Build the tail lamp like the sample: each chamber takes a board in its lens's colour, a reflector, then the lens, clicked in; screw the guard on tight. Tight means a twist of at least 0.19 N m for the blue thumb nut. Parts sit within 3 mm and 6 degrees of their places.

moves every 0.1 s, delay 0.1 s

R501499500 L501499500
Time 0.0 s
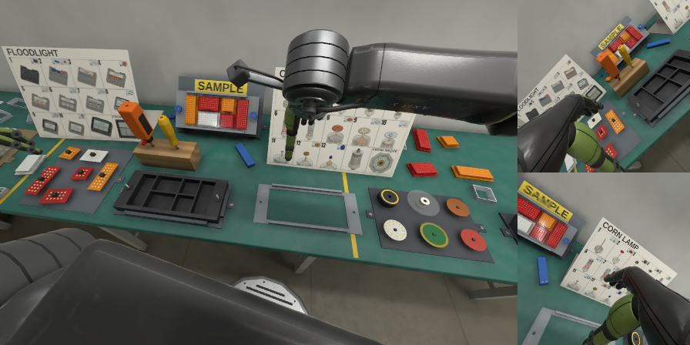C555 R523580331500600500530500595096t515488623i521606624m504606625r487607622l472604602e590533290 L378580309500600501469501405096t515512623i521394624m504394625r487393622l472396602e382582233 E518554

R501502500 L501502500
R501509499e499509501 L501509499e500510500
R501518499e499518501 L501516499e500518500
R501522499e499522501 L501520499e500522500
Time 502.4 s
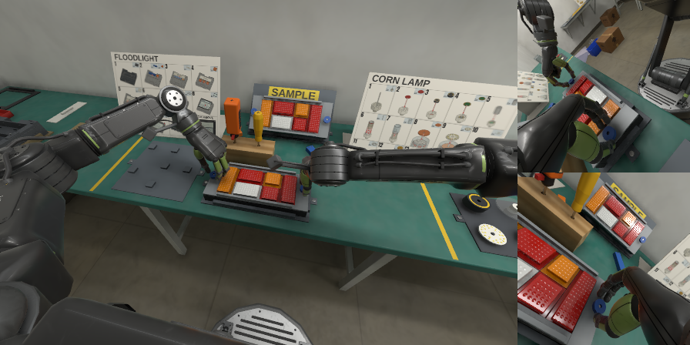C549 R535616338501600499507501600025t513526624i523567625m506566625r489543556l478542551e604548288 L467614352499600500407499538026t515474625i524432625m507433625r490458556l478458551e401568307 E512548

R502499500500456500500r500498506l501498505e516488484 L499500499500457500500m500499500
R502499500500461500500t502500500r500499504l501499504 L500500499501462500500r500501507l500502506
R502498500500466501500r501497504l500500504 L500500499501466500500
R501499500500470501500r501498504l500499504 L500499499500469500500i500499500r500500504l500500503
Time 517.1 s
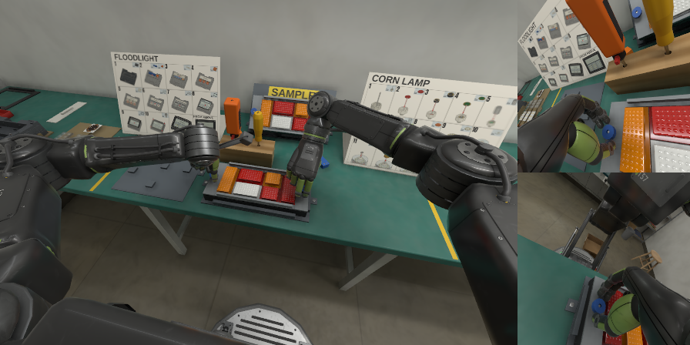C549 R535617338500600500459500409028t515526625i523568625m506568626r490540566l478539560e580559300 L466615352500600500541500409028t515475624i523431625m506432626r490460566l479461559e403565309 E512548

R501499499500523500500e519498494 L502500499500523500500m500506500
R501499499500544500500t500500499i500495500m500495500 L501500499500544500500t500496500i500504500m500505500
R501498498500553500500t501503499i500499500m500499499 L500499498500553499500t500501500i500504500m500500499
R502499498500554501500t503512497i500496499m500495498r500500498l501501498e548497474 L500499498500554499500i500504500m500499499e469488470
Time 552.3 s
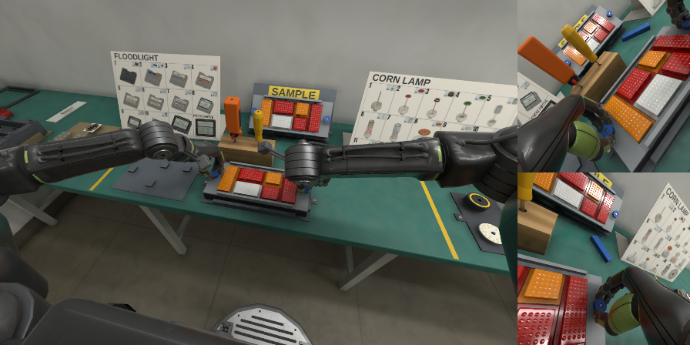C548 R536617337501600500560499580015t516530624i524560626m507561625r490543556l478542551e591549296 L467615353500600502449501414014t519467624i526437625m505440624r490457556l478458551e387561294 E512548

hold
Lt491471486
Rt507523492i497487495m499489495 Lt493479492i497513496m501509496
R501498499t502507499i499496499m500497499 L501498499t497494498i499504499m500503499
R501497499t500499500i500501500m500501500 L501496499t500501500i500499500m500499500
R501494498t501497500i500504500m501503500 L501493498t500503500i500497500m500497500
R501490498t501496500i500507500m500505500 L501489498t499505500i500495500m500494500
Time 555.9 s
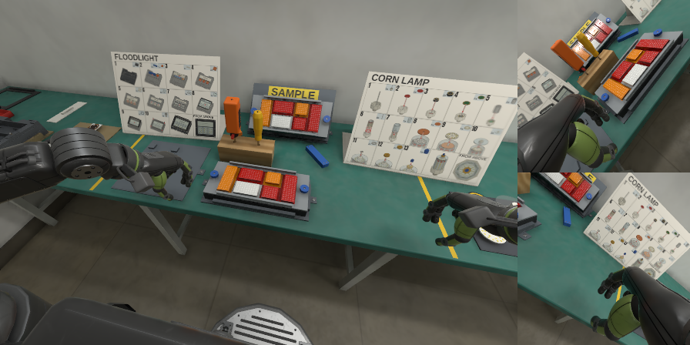C548 R599603300500600500521500598038t515520624i524573626m506573625r490540566l478539559e635555211 L450603328500600500449500414038t516480624i524427626m506427625r490459566l479461560e373554266 E512548

hold
hold
hold
hold
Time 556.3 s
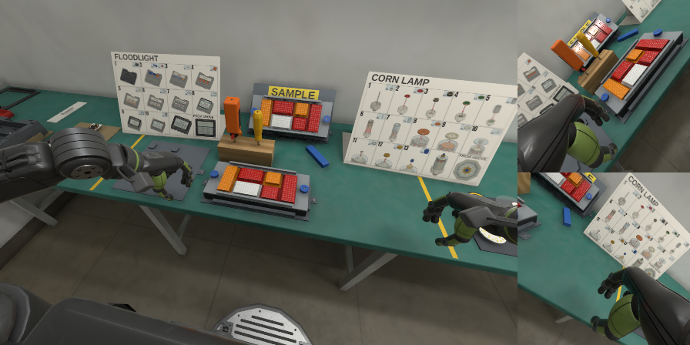C548 R599603300500600500521500598038t515520624i524573626m506573625r490540566l478539559e635555211 L450603328500600500449500414038t516480624i524427626m506427625r490459566l479461560e373554266 E512548

done
